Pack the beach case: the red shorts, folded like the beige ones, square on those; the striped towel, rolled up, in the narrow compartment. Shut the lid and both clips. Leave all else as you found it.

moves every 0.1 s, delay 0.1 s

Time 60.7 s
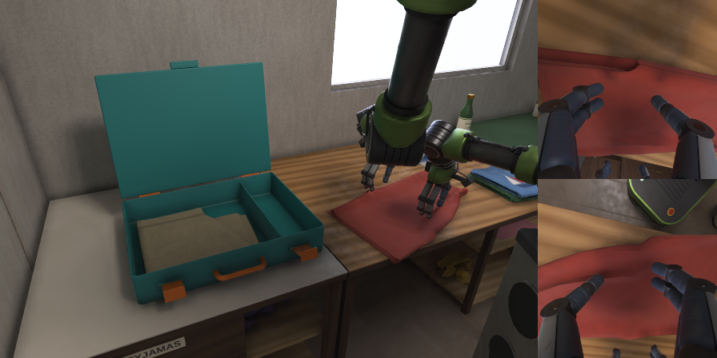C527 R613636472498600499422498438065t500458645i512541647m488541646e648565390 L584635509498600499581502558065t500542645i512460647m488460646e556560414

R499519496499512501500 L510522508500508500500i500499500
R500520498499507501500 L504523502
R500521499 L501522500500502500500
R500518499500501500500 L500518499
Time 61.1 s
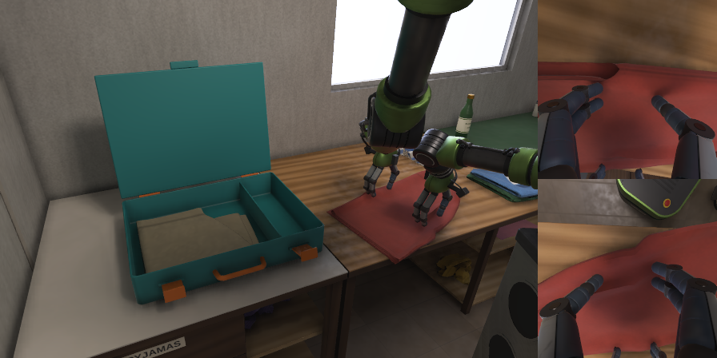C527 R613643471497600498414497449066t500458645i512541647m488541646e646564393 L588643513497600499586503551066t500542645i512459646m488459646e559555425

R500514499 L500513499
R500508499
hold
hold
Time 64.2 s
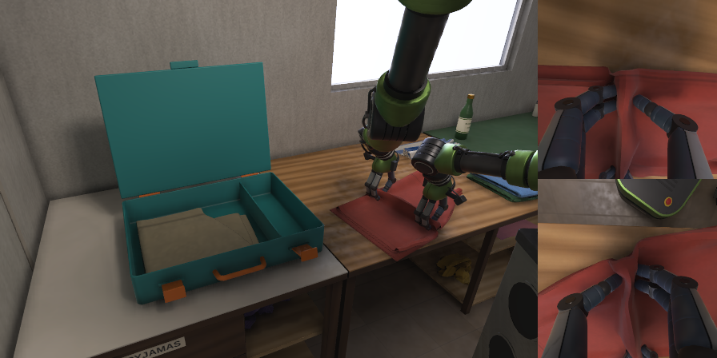C527 R613648471497600499414497449016t500484642i512518645m488517644e645563395 L588647513497600499586503551019t500517642i512480645m488481645e560553428

Rt500488503i500510502m500510502 Lt500512503i500492502m500492502
Rt500488502i500510501m500510501 Lt500511502m500492501
Rt500490501i500509501m500509501 Lt500510502i500494501m500493501
Rt500491501i500507501m500507501 Lt500509502i500495500m500494501
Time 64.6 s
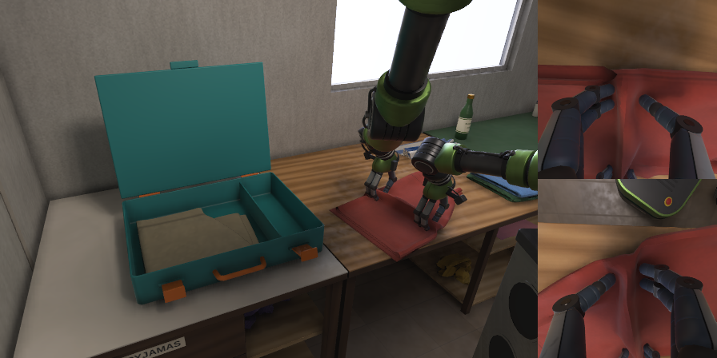C527 R613647471497600499414497449034t500474645i512526646m488525646e645563395 L588647513497600499586503551034t500526644i512474647m488474646e560553428

Rm500506501
Rt500496501i500503501m500503501 Lt500503501i500499500m500498500
Rt500507499i500494499m500494499 Lt500494499i500506499m500505499
Rt500517495i500487497m500486497 Lt500486496i500513497m500512497
Rt500524491i500481494m500481494 Lt500479492i500518495m500517495
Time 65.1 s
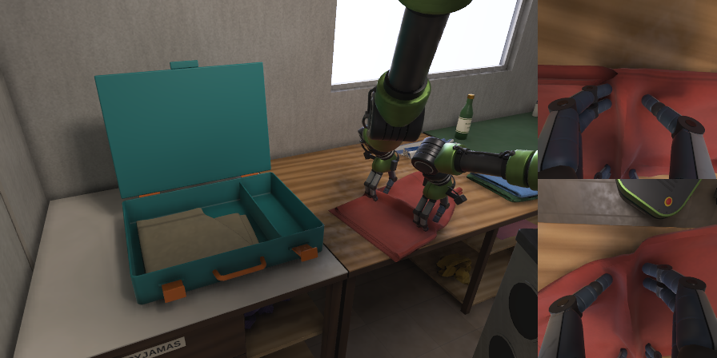C527 R613647471497600499414497449039t500472645i512528646m488528646e645563395 L588647513498600499586503551039t500528645i512472646m488472646e560553428

Rt500518494i500485496m500485496 Lt500484495i500514497m500513497
Rt500506499i500493499m500494499 Lt500494499i500506499m500506499
Rt500499503i500498502m500499502 Lt500500502i500502501m500501502
Rt500495504i500501502m500502502 Lt500503502i500500501m500499502
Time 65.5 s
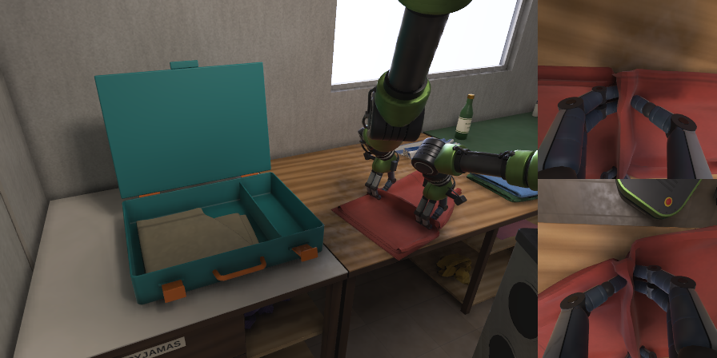C527 R613648471497600498414497449006t500491639i512513643m488513643e645563395 L588648513497600499586503551011t500513641i512484644m488485643e560553428

Rt500490504i500507502m500507502 L500501498t500507503i500495502m500495502
R500501499t500487504i500510502m500510503 Lt500511503i500493502m500492502
Rt500488503i500510502m500510502 Lt500510503i500493502m500492502
Rt500489503i500508502m500508502 Lt500509503i500493502m500493502
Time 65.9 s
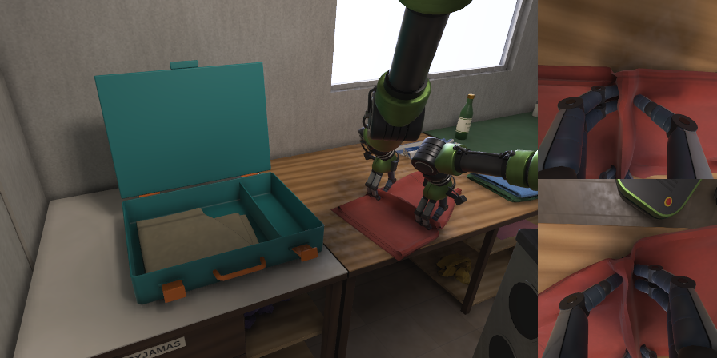C527 R613647471497600499414497449017t500483643i512518645m488518645e645563395 L588647513497600499586503551020t500518643i512481645m488481645e560553428

Rt500490502i500507501m500506501 Lt500508502m500494501
Rt500491502i500505501m500505501 Lt500507502i500496501m500495501
Rt500495502i500502501m500502501 Lt500503501i500499500m500498500
Rt500506499i500494499m500495499 Lt500494499i500505499m500505499
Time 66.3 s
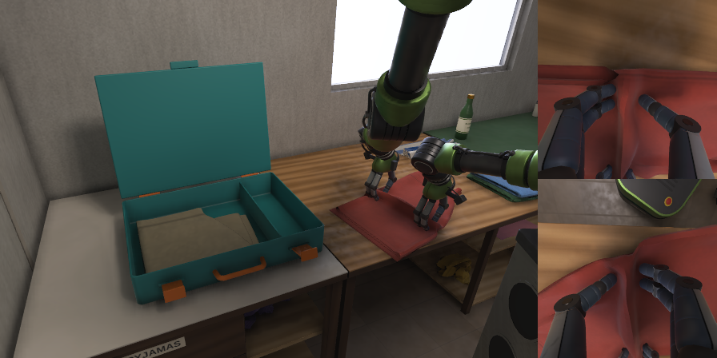C527 R613647471497600499414497449031t500476645i512525646m488525646e645563395 L588647513497600499586503551032t500524645i512476647m488475647e560553428

Rt500515495i500487496m500487496 Lt500486496i500512497m500512497
Rt500522491i500482494m500482494 Lt500480492i500517494m500517495
Rt500515494i500487496m500487496 Lt500485494i500513495m500513496
Rt500504500i500495500m500495500 Lt500494499i500507499m500506499
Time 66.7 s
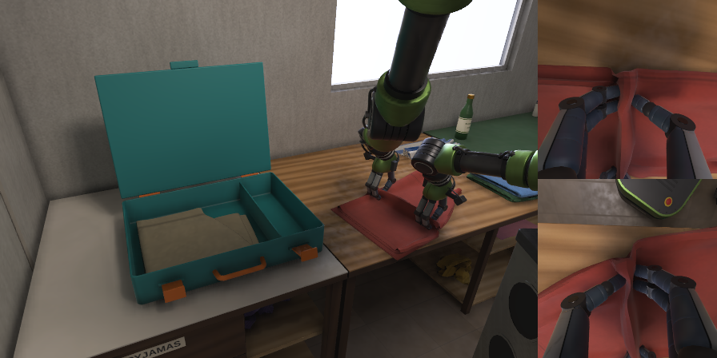C527 R613648471497600499414497449004t500492640i512513643m488512643e645563395 L588648513497600499586503551008t500511641i512486643m488487643e560553428

Rt500499502i500499501m500499501 Lt500500501i500502501m500501501
Rt500498502i500500501m500500501 Lt500501502i500501501m500500501
Rt500496502i500501501m500502501 Lm500500501
Rt500494503i500502502m500503502 L500502498
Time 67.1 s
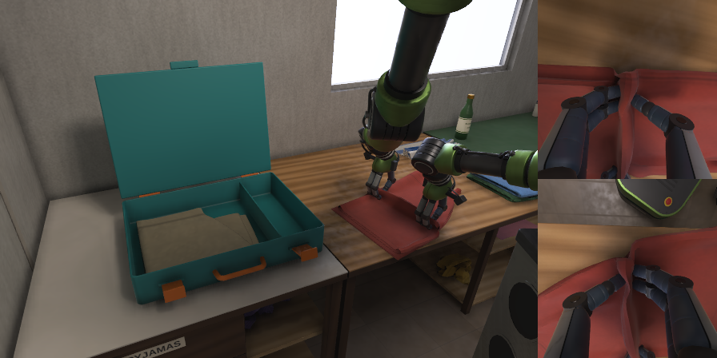C527 R613648471497600499414497449007t500489642i512513644m488513644e645563395 L588647513497600499586503551010t500513643i512486645m488486645e560553428

Rt500493503i500503502m500504502 Lt500497500i500503500m500503500
Rt500496503i500501502m500501502 Lt500495498i500505499m500505499
Rt500503499i500497499m500497499 Lt500488494i500511496m500511496
Rt500511496i500491497m500491497 Lt500485493i500513495m500513495
Rt500514494i500489496m500489496 Lt500487495i500512496m500511496
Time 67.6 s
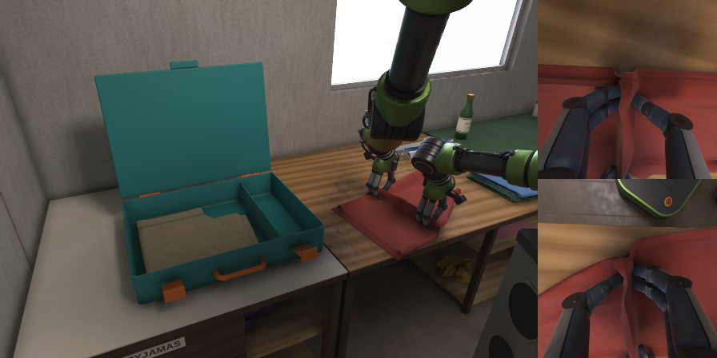C527 R613647471497600499414497449010t500486644i512514646m488514646e645563395 L588647513497600499586503551007t500512642i512487645m488487645e560553429

Rt500509497i500492498m500493498 Li500511496
Rt500514494i500488496m500488496 Lt500485493i500514495m500513495
R501502499i500488495 Lt500484492
Rt500517492i500485494m500486494 Lt500483492i500515494m500514494
Rt500517491m500485494
hold
Rt500517491i500484494
hold
hold
Ri500484493
Rt500518491
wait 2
R501500499 L500500498
R501496499m500485493 L500496498
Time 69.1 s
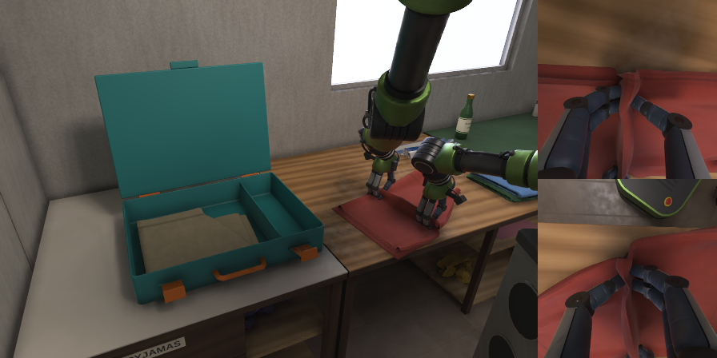C527 R613647471497600499414497449002t500491643i512511645m488510645e645563395 L588647513497600499586503551005t500510642i512488645m488488644e560553429

R501492499 L500492498
R501487499 L500486498
R500481499 L499481499
R500477498 L500477498
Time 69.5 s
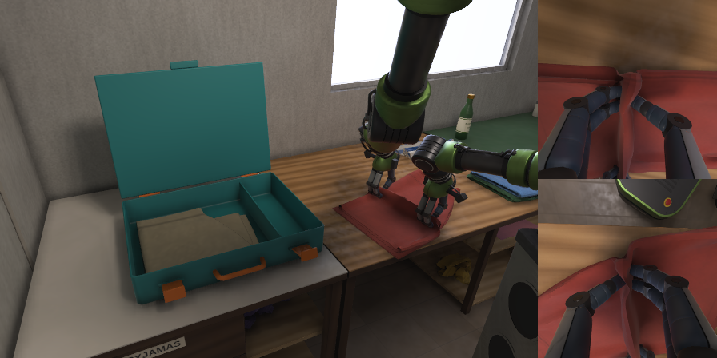C527 R613645471497600498414497449002t500492643i512510645m488510645e645563394 L588645513497600499586503551005t500510642i512488645m488488644e560554427

R500476498 L500475499
R500476499 L500475499
R500476500 L500475499
R500476500 L500475499
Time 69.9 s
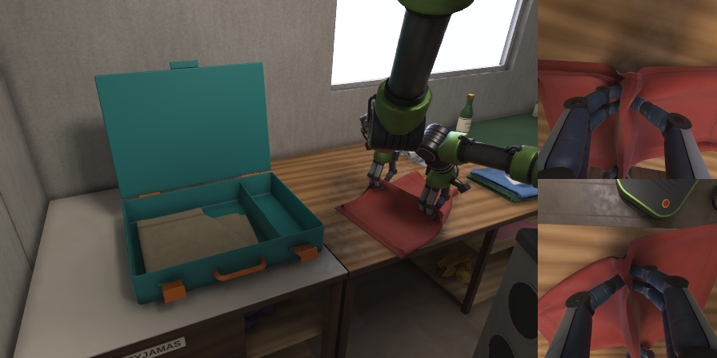C527 R613637471497600499414497449002t500492643i512510645m488510645e647564392 L588637513497600499586503551005t500510642i512488645m488488645e559556423

R501478499 L500478499
R501481499 L500481499
R501485498 L500485499
R500489499 L500488499
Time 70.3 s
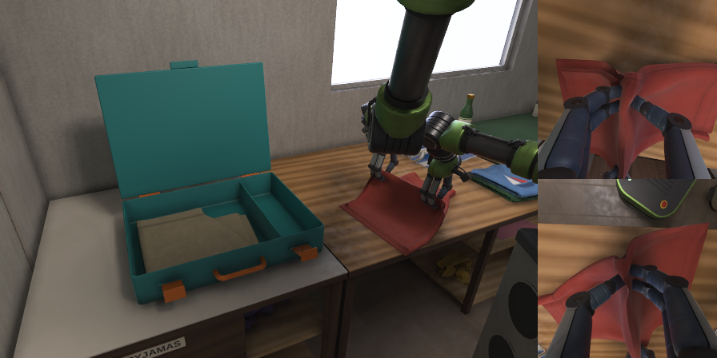C527 R613630471497600499414497449002t500492643i512510645m488510645e647564391 L588630513497600499586503551005t500510642i512488645m488488645e559557421

hold
R500497499
hold
hold
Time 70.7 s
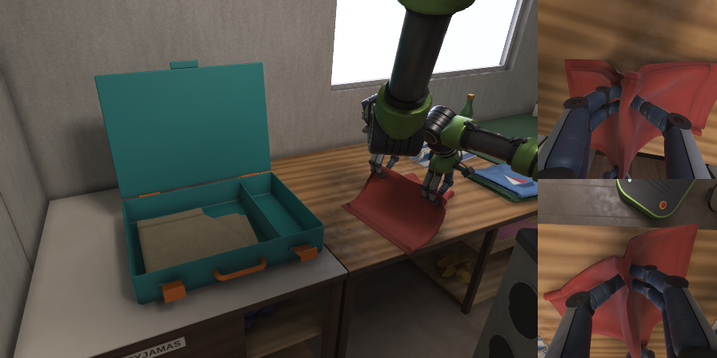C527 R613627471497600499414497449002t500492643i512510645m488510645e647564391 L588627513497600499586503551005t500510642i512488645m488488645e558558420

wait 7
R500496499 L500495499
R500492499500499500500 L500491499
R500487500 L500486499500499499500
R500483500500499499500 L499483500
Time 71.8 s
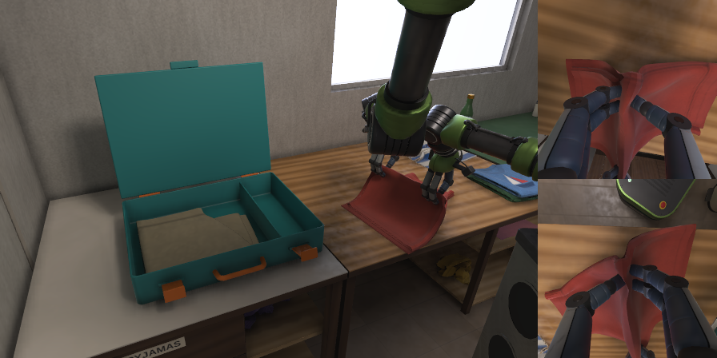C527 R613626471497600499414497449002t500492643i512510645m488510645e647564391 L588626513497600499586503551005t500510642i512488645m488488645e558558420

R500477501501498499500 L497477500501498499500
R499473502501498499500 L496473501501498499500
R498468504501498499500 L494468502501497499500
R497465505501497498500 L493464502501497499500
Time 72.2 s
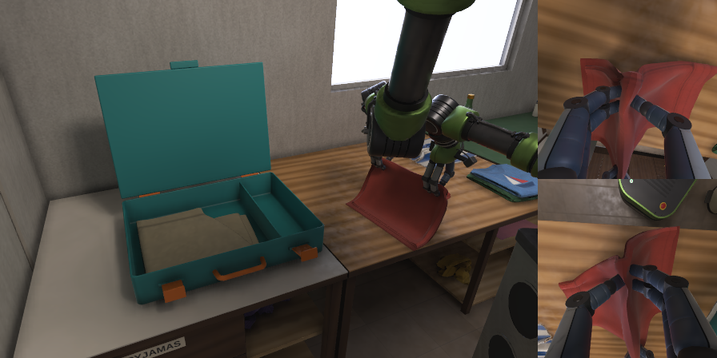C527 R613619472498600499415498447002t500492643i512510645m488510645e647564391 L587619513499600499585502552005t500510642i512488645m488488644e558558419

R496462506501496498500 L491462503501496498500
R496462507502494497500 L490461502502495498500
R495462507502493497500 L488462502502493497500
R494463508503492496500 L485463502503492497500
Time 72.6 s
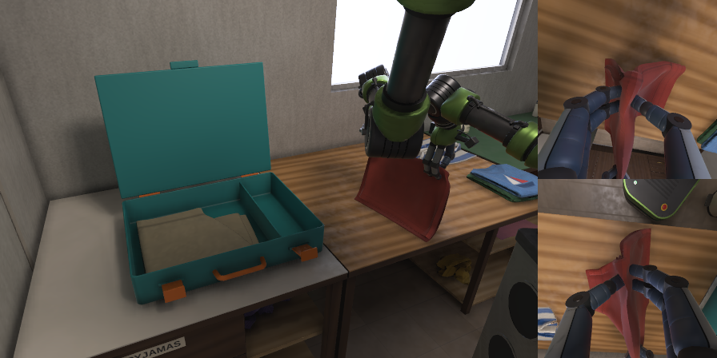C527 R611606474500600501417501444002t500492643i512510645m488510645e645563393 L584606515501600501583499556005t500510642i512488645m488488644e557559419

R493464509503492496500 L483464501503492496500
R492465510503492496500 L482464501503492496500
R492466510503492497500 L480465501503492496500
R491466511503492497500 L479466501503492497500
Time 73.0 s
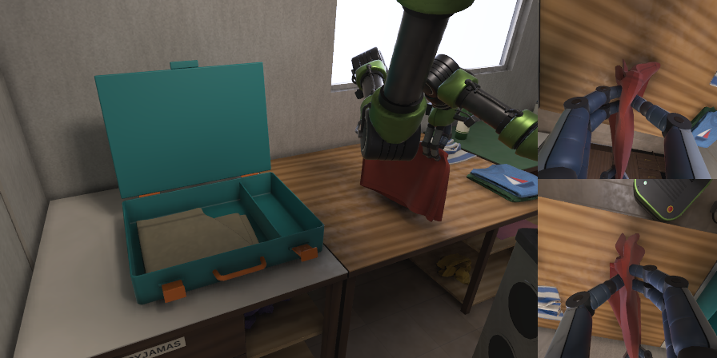C527 R609594478505600504423506436001t500492643i512510645m488510645e642562397 L578594515505600505577493564005t500510642i512488645m488489644e554559417

R490468511503492496500 L478468501503492497500
R489468512503492496500 L477469500503492497500
R488470513504490497500 L474470500503490497500
R487471514504489497500 L473471499503489497500
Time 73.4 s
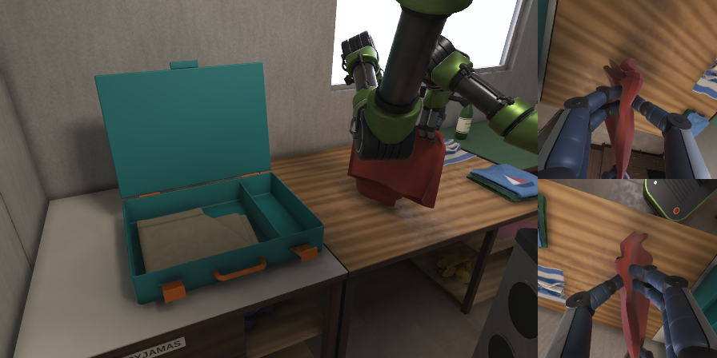C527 R605583482508599508431512429001t500492643i512510645m488510645e638560401 L571582516508599509570488571005t500510642i512488645m488489644e552559417

R484473514505488497500 L471473499504488497500
R482475514504488497500 L470475498504488497500
R480477514504488498500 L469476497504488498500
R480478514504488498500 L468477497504488498500
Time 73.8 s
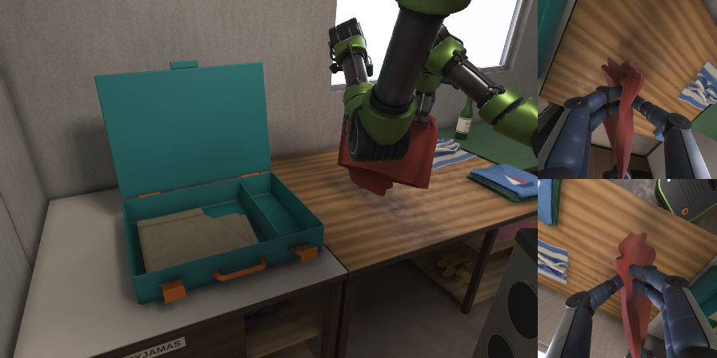C527 R600573488511598515442518421001t500492643i512510645m488510645e633557404 L560573516511598515559482579004t500510642i512489645m488489644e549560417

R478480513505488498500 L467479496504488498500
R477482513505488497500 L467481495504488498500
R475484513505488498500 L466484494504488498500
R475486513504488498500 L465486493504487498500
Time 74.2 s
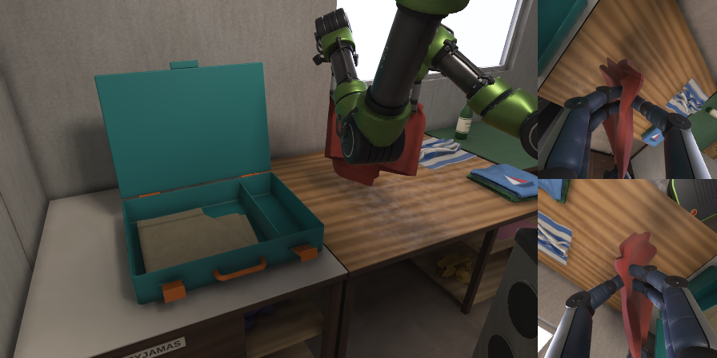C527 R592566493511597521454524414001t500492643i512510645m488510645e629554408 L549566516511597521546476586004t500510642i512489645m488489644e546560415

R474488512504488499500 L464488492504487498500
R473490511504488499500 L464490492504488499500
R471491510504488499500 L463491491503488499500
R471492509503488499500 L464492491503488500500
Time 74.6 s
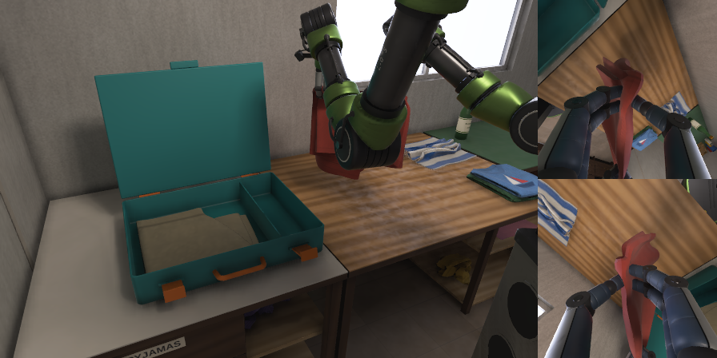C527 R582562498510596527468529410001t500492643i512510645m488510645e624551410 L536562514510596527532471590004t500510642i512489645m488489644e543561412

R472493507503489500500 L467493490503489500500
R474495506503490500500 L471494490503490500500
R478496504502492500500 L476496491502492500500
R482497503502493500500 L480496492502493500500
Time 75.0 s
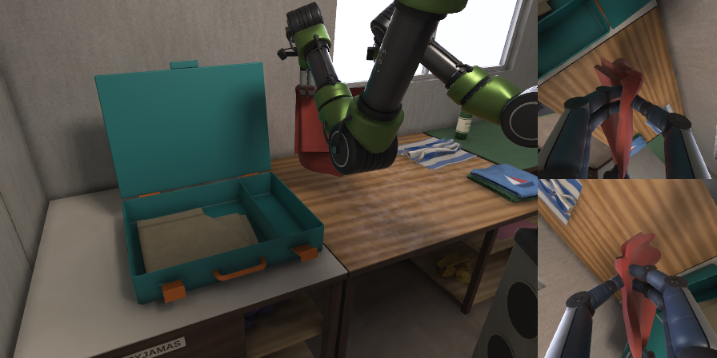C527 R571560502507595532481532407001t500492643i512510645m488510645e620548412 L523560511506595532519468593004t500510642i512489645m488489644e540562409

R487498501502495500500 L485497494501495500500
R491499500501496500500m500484493 L489498495501496500500
R495499500 L494499497
hold
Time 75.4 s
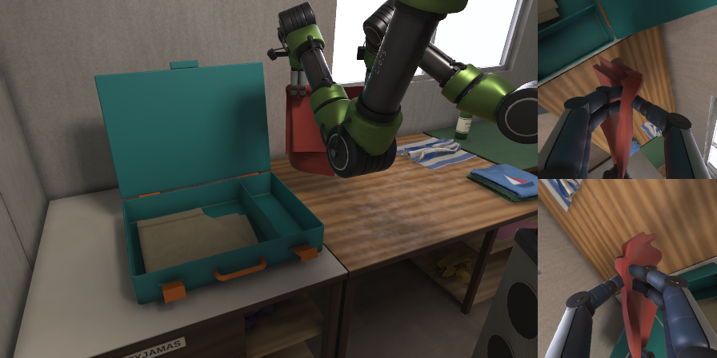C527 R565559503505594534487534407001t500492643i512510645m488510645e618546412 L517559509504594534513466593004t500510642i512489645m488489644e539562408

hold
hold
L501498498
hold
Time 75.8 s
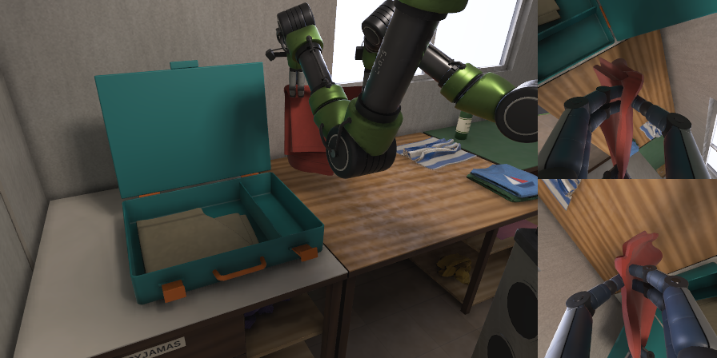C527 R565559503504594534488534407001t500492643i512510645m488510645e618546412 L516559509504594534512466593004t500510642i512489645m488489644e539562408

hold
hold
hold
hold
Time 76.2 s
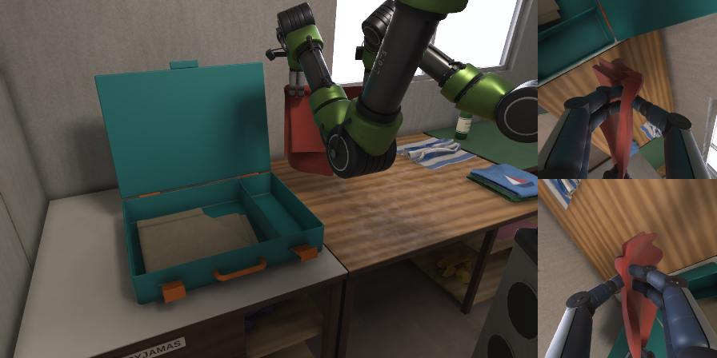C527 R565559503504594534488534407001t500492643i512510645m488510645e618546412 L516559509504594534512466593004t500510642i512489645m488489644e539562408

hold
hold
hold
hold
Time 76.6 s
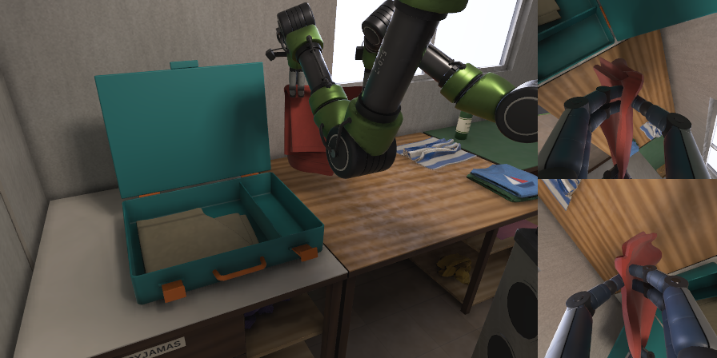C527 R565559503504594534488534407001t500492643i512510645m488510645e618546412 L516559509504594534512466593004t500510642i512489645m488489644e539562408

hold
hold
hold
hold
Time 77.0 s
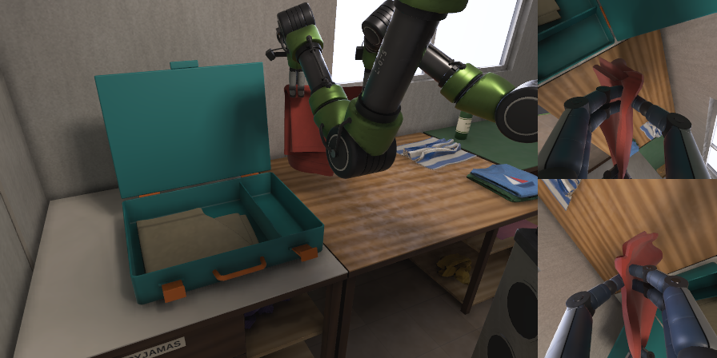C527 R565559503504594534488534407001t500492643i512510645m488510645e618546412 L516559509504594534512466593004t500510642i512489645m488489644e539562408

hold
hold
hold
hold
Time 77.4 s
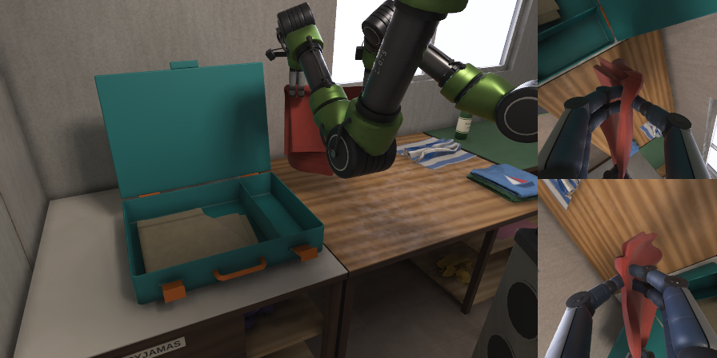C527 R565559503504594534488534407001t500492643i512510645m488510645e618546412 L516559509504594534512466593004t500510642i512489645m488489644e539562408

hold
hold
hold
hold
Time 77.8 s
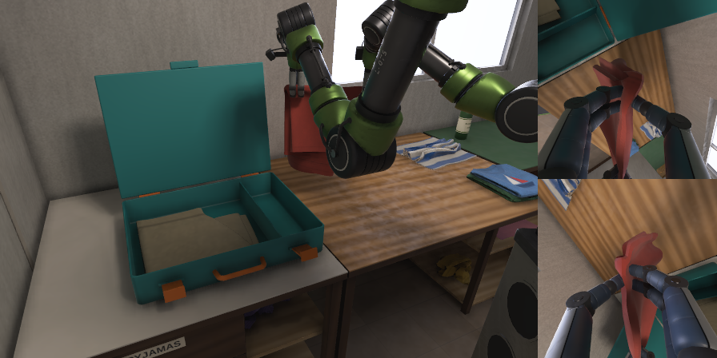C527 R565559503504594534488534407001t500492643i512510645m488510645e618546412 L516559509504594534512466593004t500510642i512489645m488489644e539562408

hold
hold
B500500501
B500503509
B501509522
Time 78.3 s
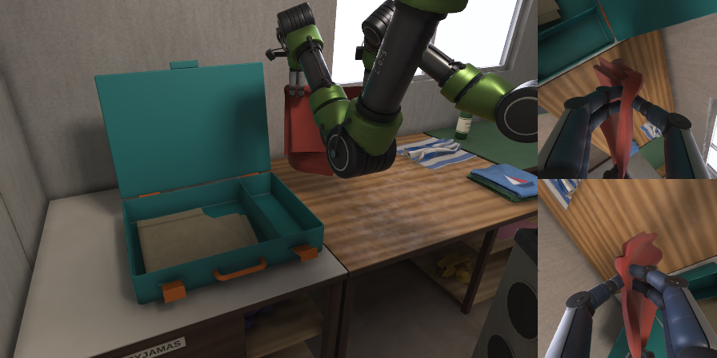C527 R564559503504594534488534407001t500492643i512510645m488510645e618546412 L516559509504594534512466593004t500510642i512489645m488489644e539562408

B501515537
B501520550
R496499498 B501524561
B501528569
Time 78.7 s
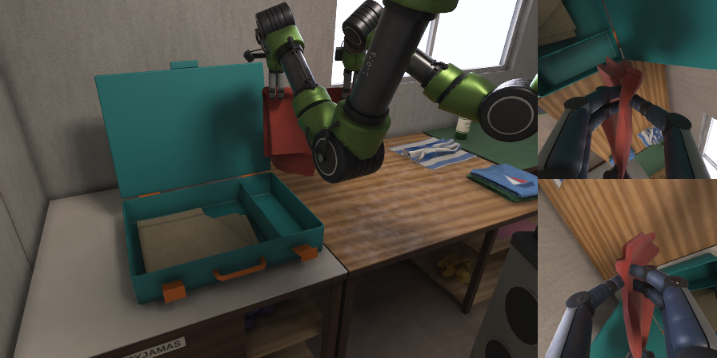C527 R546559499501594534497534406001t500492643i512510645m488510645e607546414 L497559500500594534503466594004t500510642i512489645m488489644e529562401

B501529573
B500529574
B500528572
B501526567
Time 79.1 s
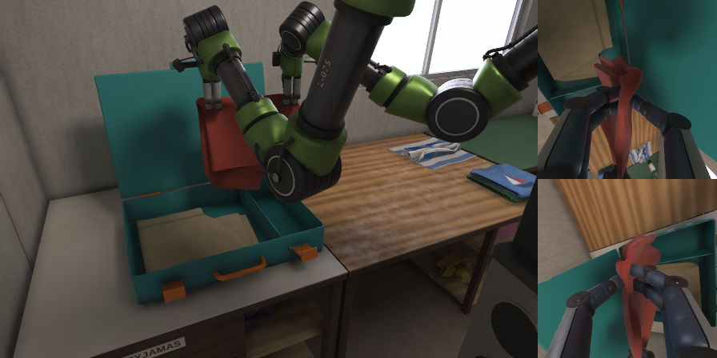C527 R503559484494594533517534407001t500492643i512510645m488510645e582546414 L455560475494594533483466592004t500510642i512489645m488489644e509562385

B501523558
B501519547
B501513534
Li500515494 B501507520
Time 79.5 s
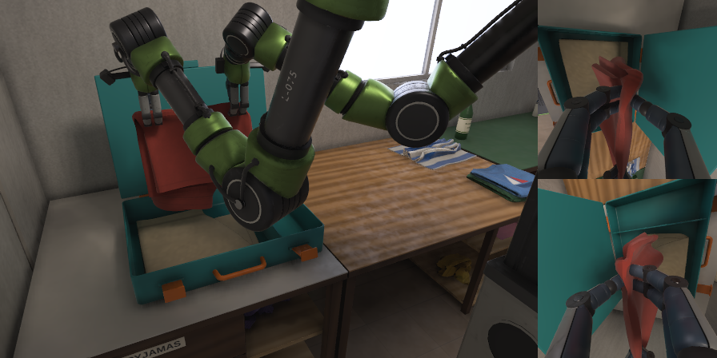C527 R472559465488594532533534412001t500492643i512510645m488510645e562546410 L427559447488594532467466588004t500510642i512489645m488489644e495562369

hold
hold
hold
hold
